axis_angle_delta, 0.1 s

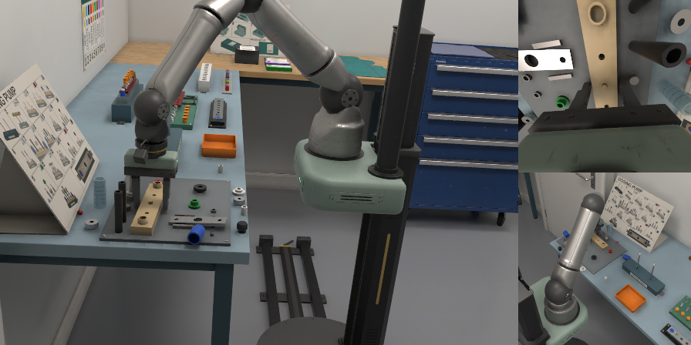R 499 299 19, 0 0 -100, 100 -4 0, 53. Base. Camera 348 1527 598, -7 -93 -37, -100 4 7

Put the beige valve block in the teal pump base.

position: 0.0 0.0 0.0; gripper: 1.3
base: 0.0 0.0 0.0
